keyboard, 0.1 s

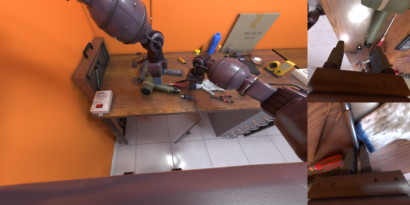R 247 487 475, 0 100 -1, 92 0 -40, 10. L 29 353 399, 20 98 -5, 21 0 98, 60. Camera 511, 0 82 57, 100 0 0

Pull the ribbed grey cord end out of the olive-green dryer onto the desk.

R> a2 f2 s5 x10
